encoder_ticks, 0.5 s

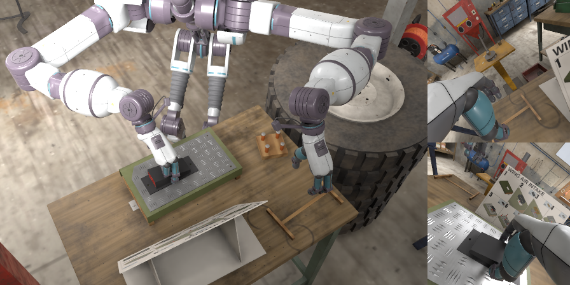R joints 119 34 -84 113 64 -64 41, 699 73 99, 3 2 -100, 74 68 3, 37, tips 22 19 153, 22 97 155, 9 56 79. L joints 150 73 -106 104 74 -90 71, 706 506 205, -13 -12 -98, -72 -67 17, 68, tips 22 -13 153, 33 -102 155, 9 -102 154. Torso joints 349. Base. Camera 1430 372 1255, -60 -12 -79, -19 98 0
3406,2436,1092,3336,2781,1317,2513,37,22,19,153,22,97,155,9,56,79,3758,2882,846,3232,2893,1022,2861,68,22,-13,153,33,-102,155,9,-102,154,349,0,0,2048

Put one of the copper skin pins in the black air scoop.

3406,2436,1092,3336,2781,1317,2514,49,22,10,153,22,106,155,9,54,92,3758,2882,846,3232,2893,1022,2861,69,22,-13,153,33,-102,155,9,-102,154,349,0,0,2048
